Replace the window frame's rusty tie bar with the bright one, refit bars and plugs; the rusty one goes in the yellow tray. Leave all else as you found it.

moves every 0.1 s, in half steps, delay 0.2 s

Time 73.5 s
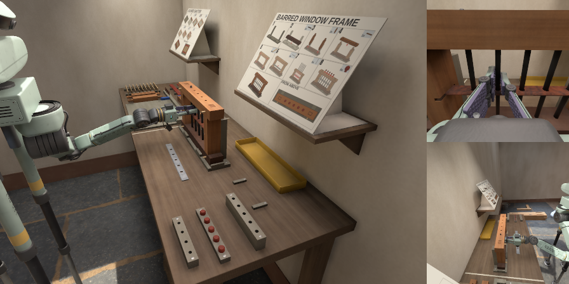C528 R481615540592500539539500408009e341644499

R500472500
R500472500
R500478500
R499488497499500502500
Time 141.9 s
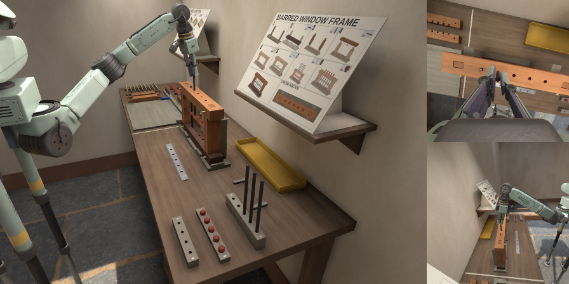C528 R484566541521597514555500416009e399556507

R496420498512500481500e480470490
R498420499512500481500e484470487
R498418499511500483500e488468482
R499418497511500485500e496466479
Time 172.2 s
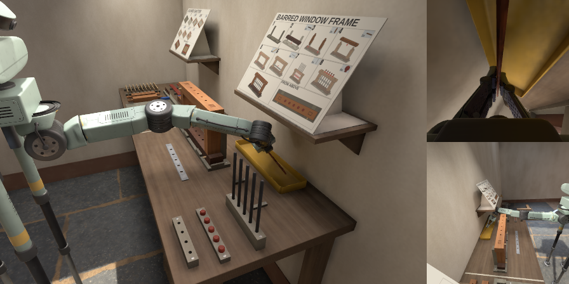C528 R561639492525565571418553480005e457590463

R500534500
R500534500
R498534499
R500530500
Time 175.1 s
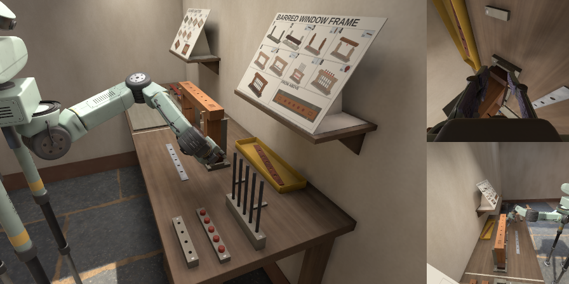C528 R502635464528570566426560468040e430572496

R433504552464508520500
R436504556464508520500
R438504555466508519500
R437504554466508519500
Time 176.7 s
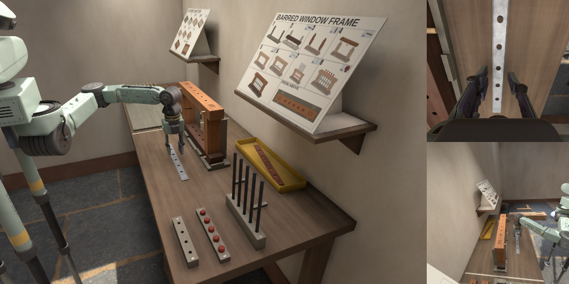C528 R463643495500600500408500461040e376589520

R502516496500502500500
R500530494500504500500
R500536494
R499530497500502500500
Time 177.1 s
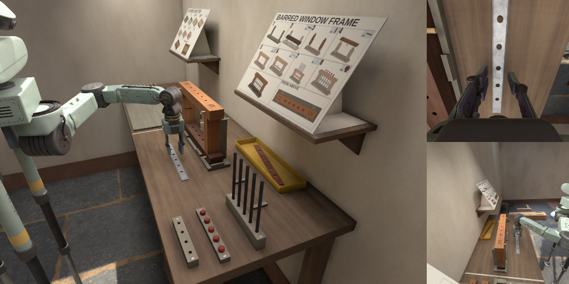C528 R463646494500600500407500462040e377591520

R499520497
hold
hold
hold
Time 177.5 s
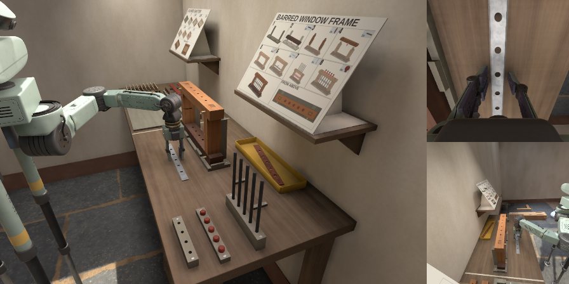C528 R463651493500600500407500464040e376594520

R500502500
R500506500
R500508500e500498500
R500510500e500498500
R500508500
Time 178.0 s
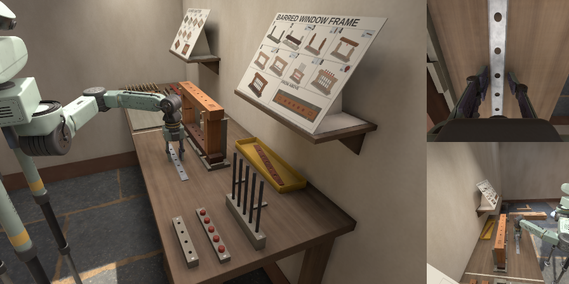C528 R463652493500600500407500463040e376594520

R500508500
R500500500
hold
hold
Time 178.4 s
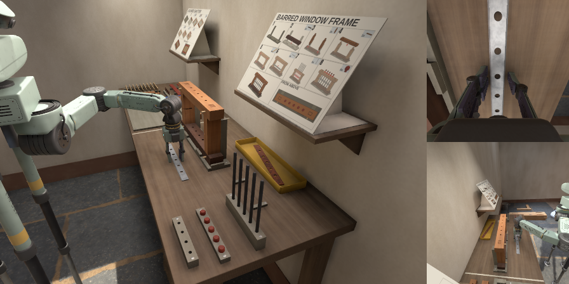C528 R463652493500600500407500463040e376594520

hold
hold
hold
R499502502
R499502502500500500483
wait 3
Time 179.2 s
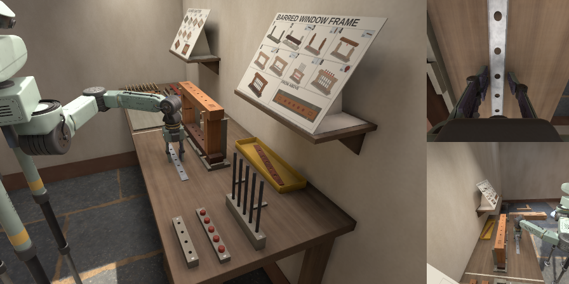C528 R463652494500600500407500464036e376594520

hold
hold
hold
hold
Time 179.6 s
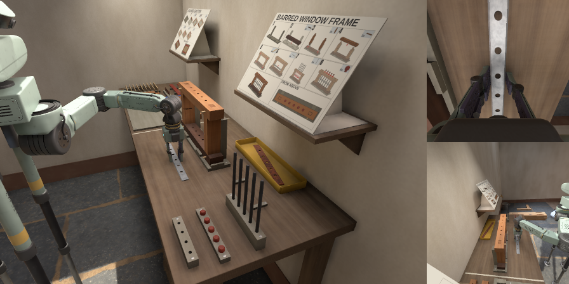C528 R463652494500600500407500464030e376594520

R500498500
R500494500
R500484500
R500474500
R498462499
R495452502
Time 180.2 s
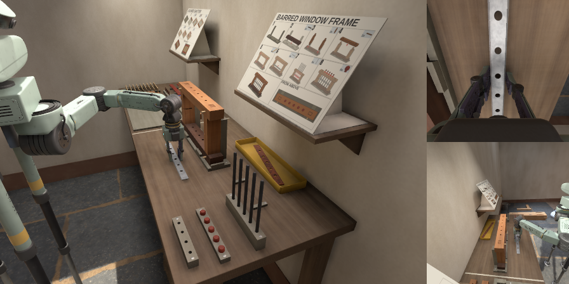C528 R463650494500600500407500463030e376593520

R486436507e486464498
R478422512
R472414516500498500500
R471410518
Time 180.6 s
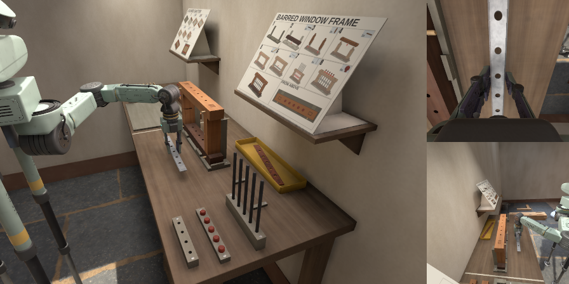C528 R460638495500600500407500464030e374586520

R476408522e474436489
R486410524e479416483
R497406527500498500500e494426482
R507408529e510450487
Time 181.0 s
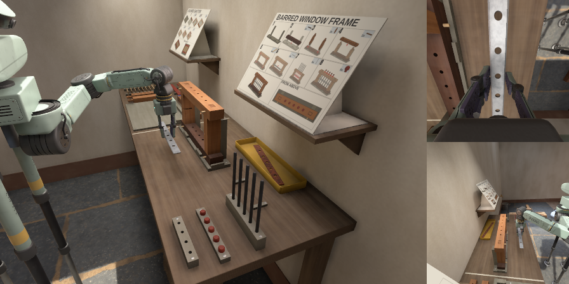C528 R455619499500600500407500463030e368574518

R519410532e524458488
R526416532e533460488
R529414534502498501500e538460486
R531414535e542458483
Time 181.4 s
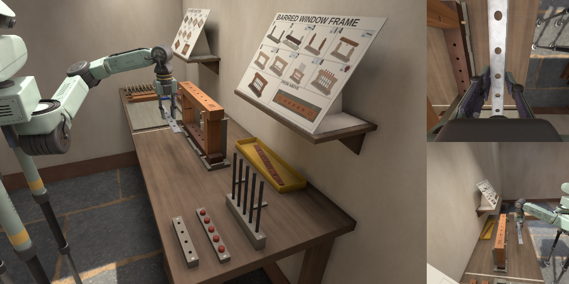C528 R458601506500600499407500462030e372565515

R535418536e547460480
R538426539e551466480
R543446542e555476482
R551470545e559486483
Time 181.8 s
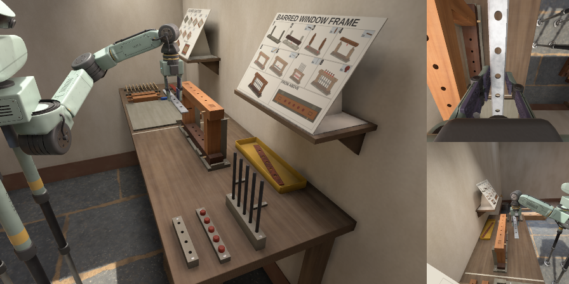C528 R465584513500600499408499462030e382557512

R555494544e560498486
R556506543e562504487
R549510538e555508488
R541510532e546506489
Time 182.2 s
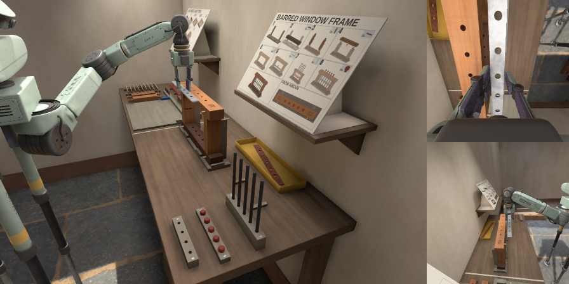C528 R476580522500600499408499461030e395556508

R524506521e523504492
hold
hold
hold
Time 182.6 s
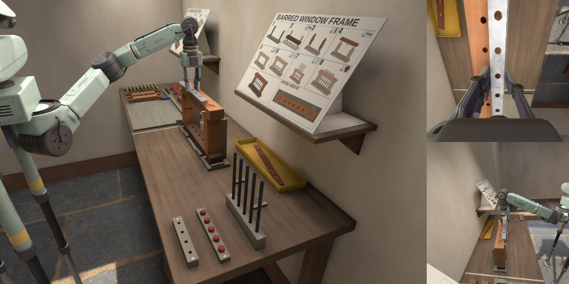C528 R482582527500600500408500461030e401557507

hold
R501500498
hold
hold
hold
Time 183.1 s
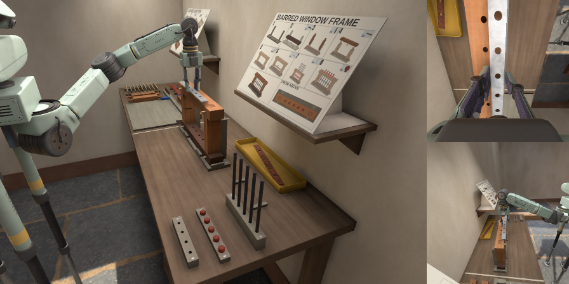C528 R482582527500600500408500461030e401557507

R500500500
R499506502
R499510502500502500500
R497510501
R498508499
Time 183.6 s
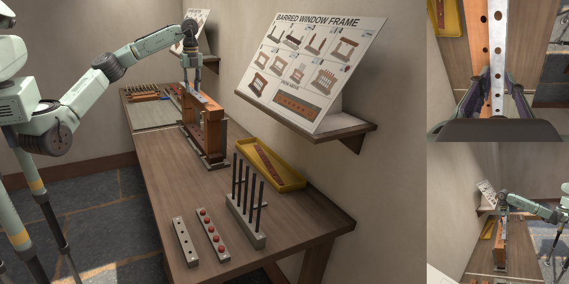C528 R482584527500600500408500462030e401558507

R498508499
R500508500
R500508500
R500498500
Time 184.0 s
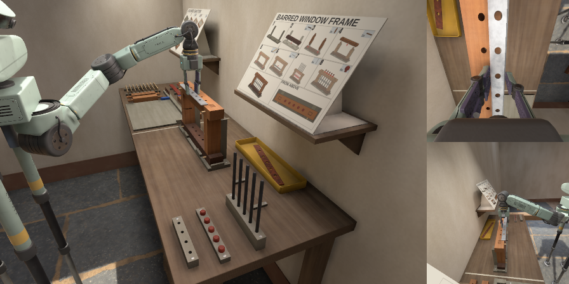C528 R482586527500600500407500462030e400559508

hold
hold
hold
hold
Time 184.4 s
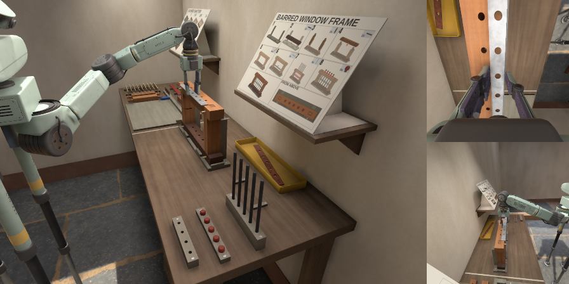C528 R482586527500600500407500462030e400559508

hold
R500500500500500500512
hold
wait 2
R500498500
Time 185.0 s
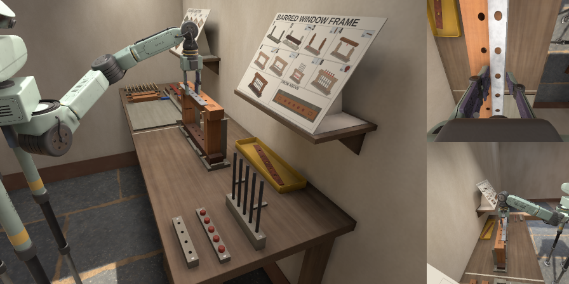C528 R482586527500600500407500462041e400559508

R498486499501500498500
R496474498502500494482
R491476496506500485500
R487488495509500478500
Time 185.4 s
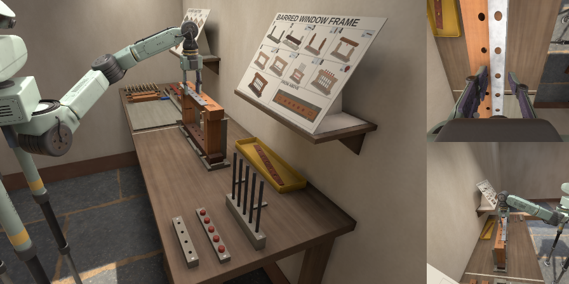C528 R482584527501600500407501462042e400558508

R481494494512498470500
R478494491513498464500e399512523
R476496490513500462500e395518519
R478496491513500462500
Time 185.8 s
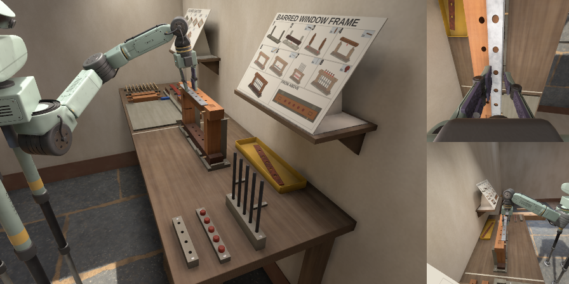C528 R479581526518598508410520462024e383559512

R478496491515500463500
R479496489515500463500
R477496488513500462500
R480496492513500464500e419548501
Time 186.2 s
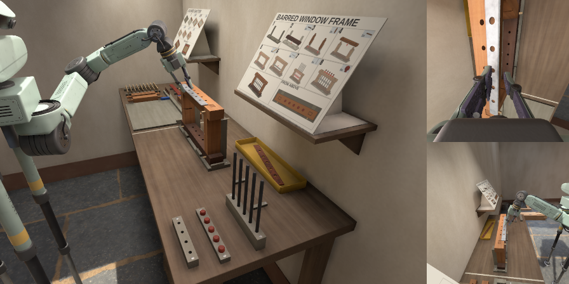C528 R474580523543588519419547466024e363566515

R483500495515500463500e423554498
R487504495515500463500e432562498
R493510497515502463500e441574497
R498516499515502465500e452578495
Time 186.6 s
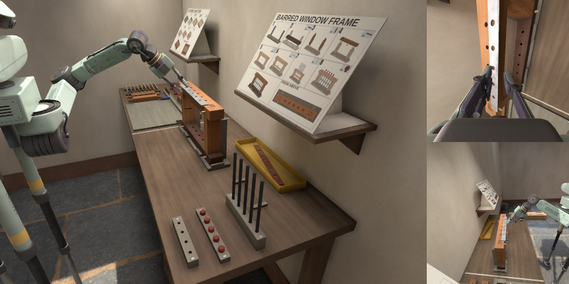C528 R470580522565571528435571473024e348577515

R502520501515500465500e457582493
R502518501513500462500
R502518501514500460500
R500520500515500463500
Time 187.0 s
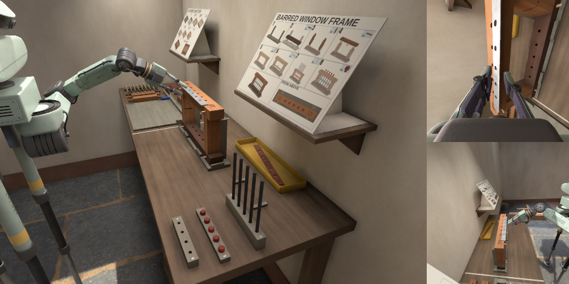C528 R470583522580549534455587481024e339594514

R502520501515500463500
R502518501515500463500
R502516501514500467500
R502514501514500471500
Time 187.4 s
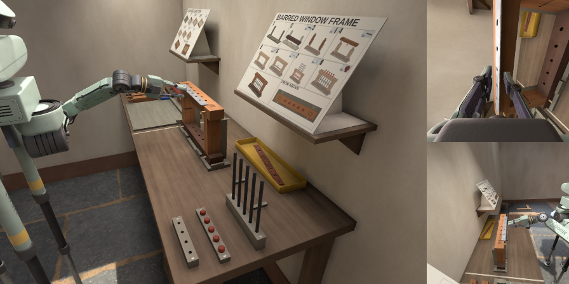C528 R470587522590521538480598491024e335619509

R511510505509500478500
R523508507505500487500
R530504512
R531502515
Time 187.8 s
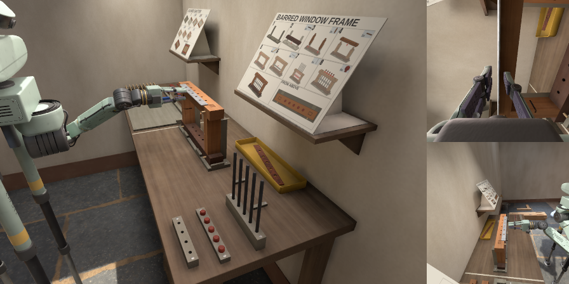C528 R471589522592501539499600499024e338636503

R518500508
R507500503
hold
hold
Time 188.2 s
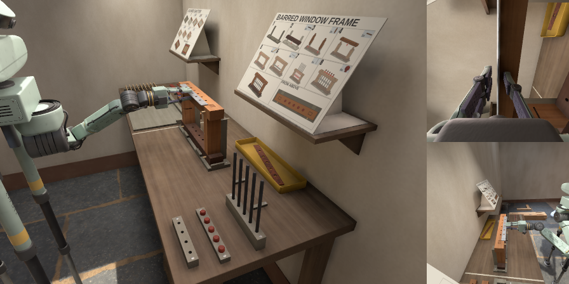C528 R476590524592500539500600500024e342636505

R500500500500500500476
hold
hold
hold
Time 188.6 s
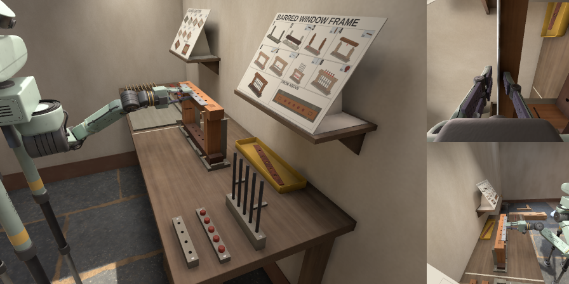C528 R476590524592500539500600500017e342636505

hold
hold
hold
hold
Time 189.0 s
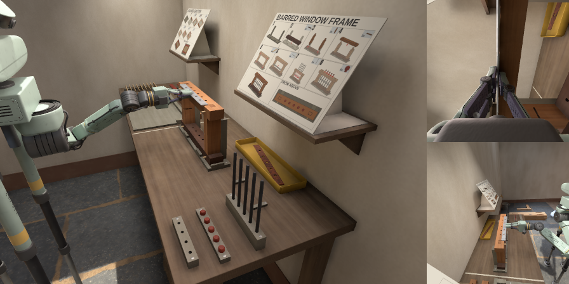C528 R476590524592500539500600500005e342636505

hold
hold
R489494495
R476488490
